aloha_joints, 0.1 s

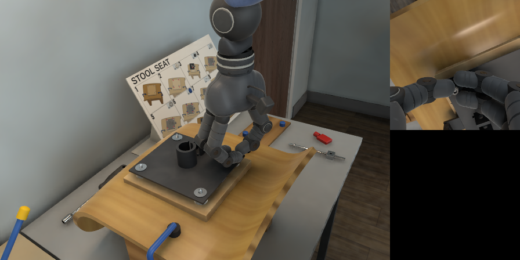R joints 20 122 -20 135 -70 23 117, 401 -581 233, 0 0 -100, 98 19 0, 0, tips 0 -12 159, 15 8 158, -15 12 160. Torso joints 599. Base. Camera 601 -107 625, -21 -81 -54, -95 29 -7
[0.341, 2.130, -0.341, 2.349, -1.226, 0.398, 2.034, 0.00, 0.000, -0.012, 0.159, 0.015, 0.008, 0.158, -0.015, 0.012, 0.160, 0.599, 0.000, 0.000, 0.000]

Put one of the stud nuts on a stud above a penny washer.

[0.348, 2.114, -0.335, 2.342, -1.246, 0.399, 2.449, 0.00, 0.000, -0.010, 0.156, 0.015, 0.007, 0.158, -0.015, 0.007, 0.157, 0.599, 0.000, 0.000, 0.000]
